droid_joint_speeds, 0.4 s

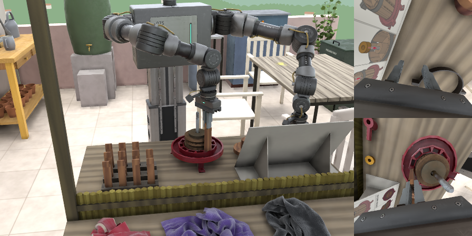R joints 93 -12 -111 90 -68 3 79, 425 69 192, 0 1 -100, -92 -40 0, 8. L joints 79 56 -122 87 -48 -4 -142, 455 480 50, 0 0 -100, -99 -12 0, 48. Torso joints 868. Base. Camera 1662 -349 802, -89 21 -41, 23 97 -2

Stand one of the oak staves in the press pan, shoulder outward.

[-0.07, -0.01, -0.05, -0.05, 0.03, -0.05, -0.03, 0.78, 0.00, 0.00, 0.00, 0.00, 0.00, 0.00, 0.00, 0.56, 0.000, 0.000, 0.000, 0.000]
